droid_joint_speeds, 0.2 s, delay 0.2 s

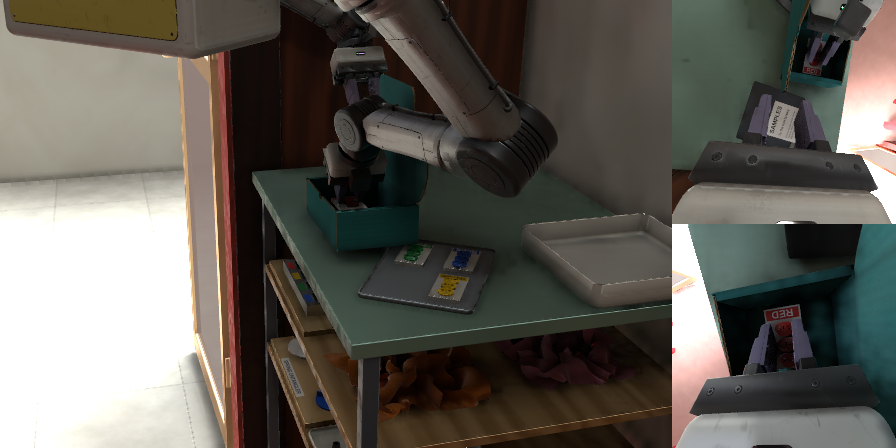R joints 29 32 -70 105 24 -57 -154, 429 -56 57, 39 37 -85, 70 -72 1, 21. L joints 81 3 -124 43 -27 72 -116, 577 -6 179, -45 -47 -76, -71 71 -1, 31. Torso joints 477. Base. Camera -815 -748 563, 80 46 -37, 50 -86 1

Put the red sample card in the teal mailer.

[0.00, -0.02, -0.01, -0.06, -0.01, 0.05, -0.01, 0.61, 0.00, -0.01, 0.00, -0.02, 0.00, 0.01, 0.00, 0.67, 0.000, 0.000, 0.000, 0.00]
